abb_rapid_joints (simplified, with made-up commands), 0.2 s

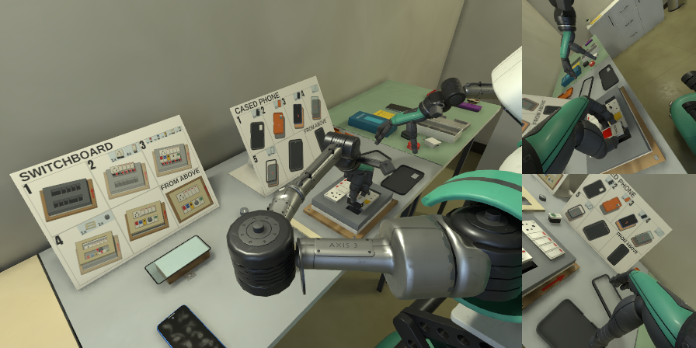R joints 128 84 -115 130 75 -56 31, 470 -248 124, 0 0 -100, 94 34 0, 96, tips 15 -12 123, 21 106 124, 4 106 125, -13 107 122, -28 104 102. L joints 92 54 -83 127 90 -56 -6, 393 31 103, -1 0 -100, -21 98 0, 17, tips 14 -29 124, 24 -60 126, 6 -62 125, -10 -42 56, -22 -41 51. Torso joints 181. Camera 17 612 633, 67 -47 -58, -59 -81 -2
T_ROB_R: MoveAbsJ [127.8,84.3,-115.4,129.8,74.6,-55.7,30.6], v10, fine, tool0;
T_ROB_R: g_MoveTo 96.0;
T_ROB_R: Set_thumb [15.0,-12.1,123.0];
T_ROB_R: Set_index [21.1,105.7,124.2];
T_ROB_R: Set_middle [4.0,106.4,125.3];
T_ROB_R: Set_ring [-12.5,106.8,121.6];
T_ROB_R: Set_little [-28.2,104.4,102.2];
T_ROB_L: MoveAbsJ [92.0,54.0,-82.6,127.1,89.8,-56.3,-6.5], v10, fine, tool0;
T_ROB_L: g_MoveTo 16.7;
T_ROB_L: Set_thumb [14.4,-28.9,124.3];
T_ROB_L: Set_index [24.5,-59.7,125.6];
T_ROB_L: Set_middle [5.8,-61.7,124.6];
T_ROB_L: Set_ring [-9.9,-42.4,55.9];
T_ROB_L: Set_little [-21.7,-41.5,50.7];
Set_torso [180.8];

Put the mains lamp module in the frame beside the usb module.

T_ROB_R: Set_thumb [14.9,-12.0,123.1];
T_ROB_R: Set_index [21.1,105.6,124.3];
T_ROB_R: Set_middle [3.9,106.3,125.3];
T_ROB_R: Set_ring [-12.6,106.7,121.6];
T_ROB_R: Set_little [-28.2,104.3,102.2];
T_ROB_L: MoveAbsJ [91.7,54.3,-82.5,127.2,89.8,-55.8,-6.7], v10, fine, tool0;
T_ROB_L: g_MoveTo 1.7;
T_ROB_L: Set_thumb [17.9,-51.0,117.2];
T_ROB_L: Set_index [22.0,-47.3,121.0];
T_ROB_L: Set_middle [6.2,-53.1,120.5];
T_ROB_L: Set_ring [-10.0,-42.6,55.7];
T_ROB_L: Set_little [-21.4,-41.5,50.6];
